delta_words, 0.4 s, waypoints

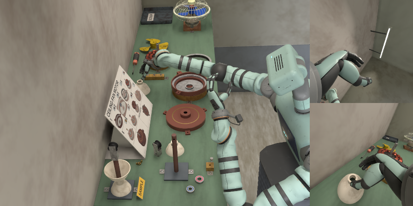R -157 1122 1771, -55 83 -8, -14 0 99, 46, tips 13 10 104, 18 68 105, 3 69 105. L 187 808 1203, 51 -43 75, 80 55 -23, 45, tips 12 -11 104, 18 -69 105, 4 -68 105. Base. Camera 1224, -5 60 80, 100 8 0

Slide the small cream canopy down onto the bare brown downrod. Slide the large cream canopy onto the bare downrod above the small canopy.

R right 0 close 1t500500500i500500500m500500500 L left 3 down 53 away 22 tipnear 22 ccw 14 tipright 5 open 1t500500500i500500500m500500500 B500500500
